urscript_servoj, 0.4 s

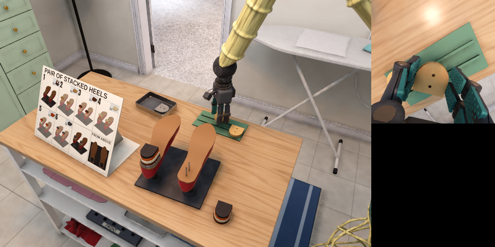R joints 136 12 -16 113 8 -21 128, 641 -429 930, 0 0 -100, 44 -90 0, 55. Torso joints 709. Base. Camera 582 482 1693, 16 -73 -67, -98 -21 -1
servoj([2.3666, 0.2076, -0.2758, 1.9739, 0.1340, -0.3698, 2.2257])
rq_move(130)
set_torso([0.709])
set_base([0.000, 0.000, 0.0000])

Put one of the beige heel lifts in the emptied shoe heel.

servoj([2.4823, 0.1548, -0.2502, 2.0029, 0.0627, -0.4633, 2.1995])
rq_move(145)
